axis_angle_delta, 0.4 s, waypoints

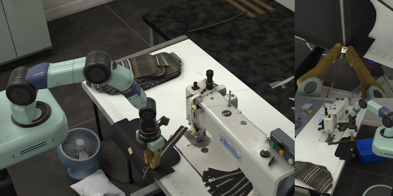R 358 -162 24, 0 0 -100, 17 -99 0, 11. Camera -122 -1134 1184, 34 69 -64, 87 -49 -6

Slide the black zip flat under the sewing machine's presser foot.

position: 4.1 1.4 0.0; rotation: -0.50 -0.82 -0.28 0.1; gripper: 0.9
